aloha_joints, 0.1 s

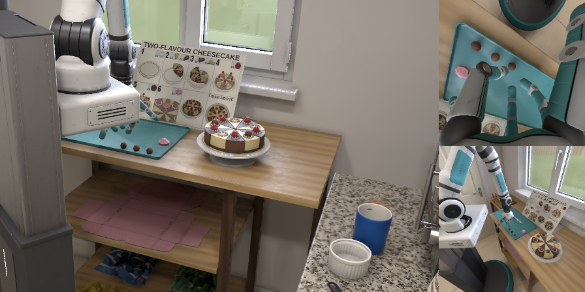R joints -46 32 134 -1 14 -55, 309 257 76, 0 0 -100, -20 98 0, 32, tips 0 -24 147, 112 -37 129, 14 19 147, -14 19 146, -113 -37 129. Torso joints 849. Base. Camera -438 -1146 727, 58 71 -41, 79 -61 6
[-0.802, 0.562, 2.338, -0.016, 0.238, -0.954, 0.20, 0.000, -0.024, 0.147, 0.112, -0.037, 0.129, 0.014, 0.019, 0.147, -0.014, 0.019, 0.146, -0.113, -0.037, 0.129, 0.849, 0.000, 0.000, 0.000]

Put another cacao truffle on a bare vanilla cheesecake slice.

[-0.800, 0.635, 2.314, -0.023, 0.190, -0.958, 0.20, 0.000, -0.024, 0.147, 0.113, -0.037, 0.129, 0.015, 0.019, 0.147, -0.014, 0.020, 0.146, -0.113, -0.037, 0.129, 0.849, 0.000, 0.000, 0.000]
